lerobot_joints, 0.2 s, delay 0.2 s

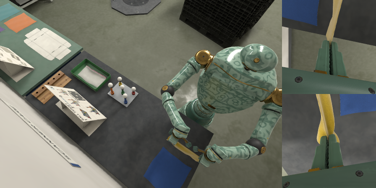R joints 71 18 -57 78 114 -139 12, 540 -124 200, -1 0 -100, 100 -1 -1, 2. L joints 70 10 -54 74 110 -141 13, 543 79 202, 1 0 -100, -100 2 -1, 2. Torso joints 366. Base. Camera 870 -198 1227, -41 -25 -88, -58 81 4
{"right_j1.pos": 71.1, "right_j2.pos": 18.3, "right_j3.pos": -56.8, "right_j4.pos": 78.4, "right_j5.pos": 114.2, "right_j6.pos": -138.6, "right_j7.pos": 12.2, "right_grip.pos": 2, "left_j1.pos": 70.3, "left_j2.pos": 10.5, "left_j3.pos": -54.0, "left_j4.pos": 74.3, "left_j5.pos": 110.1, "left_j6.pos": -140.8, "left_j7.pos": 13.2, "left_grip.pos": 2, "t1.pos": 366.4, "forward.pos": 0.0, "left.pos": 0.0, "turn_left.pos": 0.0}

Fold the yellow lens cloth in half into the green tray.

{"right_j1.pos": 71.1, "right_j2.pos": 18.2, "right_j3.pos": -56.8, "right_j4.pos": 78.4, "right_j5.pos": 113.9, "right_j6.pos": -138.5, "right_j7.pos": 12.1, "right_grip.pos": 0, "left_j1.pos": 70.3, "left_j2.pos": 10.5, "left_j3.pos": -54.1, "left_j4.pos": 74.4, "left_j5.pos": 109.9, "left_j6.pos": -140.8, "left_j7.pos": 13.1, "left_grip.pos": 0, "t1.pos": 366.4, "forward.pos": 0.0, "left.pos": 0.0, "turn_left.pos": 0.0}
